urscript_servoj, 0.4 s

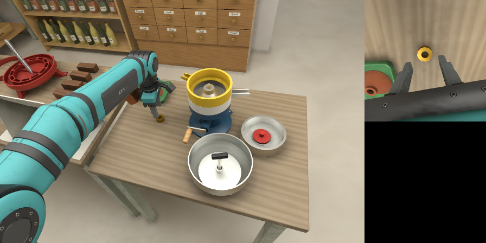R joints 4 19 90 0 71 -98, 830 -58 67, 0 0 -100, -100 -6 0, 50. Camera 274 -343 721, 60 20 -78, 18 -98 -12
servoj([0.0757, 0.3283, 1.5691, 0.0011, 1.2420, -1.7090])
rq_move(139)

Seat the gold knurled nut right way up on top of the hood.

servoj([0.0759, 0.3334, 1.5805, 0.0026, 1.2243, -1.7099])
